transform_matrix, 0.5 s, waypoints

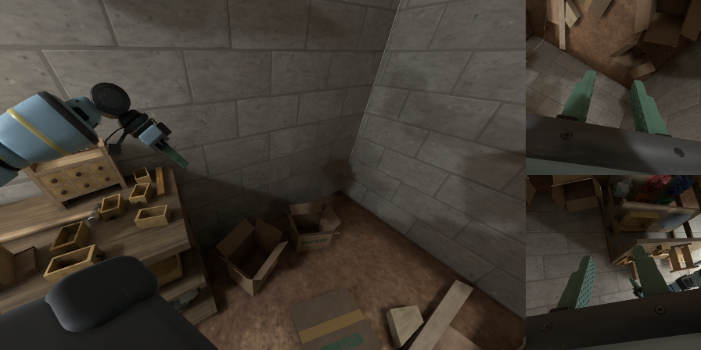R 471 -380 1097, -2 74 -68, -100 -1 2, 44. L 455 492 1064, 36 -42 -84, 36 89 -29, 40. Base. Head 31 35. Camera 189 45 1330, 71 42 -57, 51 -86 0
right matrix: -0.009 -1.000 -0.019 0.471 -0.675 -0.007 0.737 -0.380 -0.737 0.019 -0.675 1.097; gripper: 0.044
left matrix: -0.862 0.359 0.358 0.455 0.197 0.888 -0.416 0.492 -0.467 -0.289 -0.836 1.064; gripper: 0.040
base: 0.000 0.000 0.000
head: 0.541 0.602

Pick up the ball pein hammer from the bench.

right matrix: 0.046 -0.997 -0.064 0.471 -0.641 -0.079 0.764 -0.379 -0.766 0.006 -0.642 1.097
left matrix: -0.923 -0.007 0.384 0.443 -0.148 0.929 -0.340 0.543 -0.354 -0.371 -0.858 1.046
base: 0.000 0.000 -0.001
head: 0.540 0.602
